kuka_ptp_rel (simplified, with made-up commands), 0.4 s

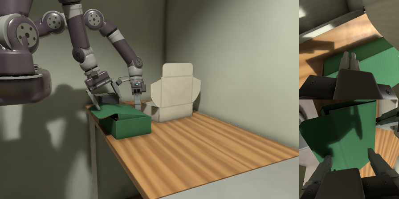R joints -44 14 44 105 -84 21 35, 372 -1 131, 42 -10 -90, 91 2 42, 94. L joints -9 58 12 72 28 42 -36, 530 44 73, -6 -31 -95, -39 -87 31, 6. Torso joints 748. Base. Camera 124 -873 323, 45 87 -20, 89 -45 1

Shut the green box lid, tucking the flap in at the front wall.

R: PTP_REL {A1 4.93, A2 9.35, A3 -10.11, A4 -0.71, A5 7.27, A6 -3.00, A7 -12.06}
R: GRIP(86.0)
L: GRIP(8.0)
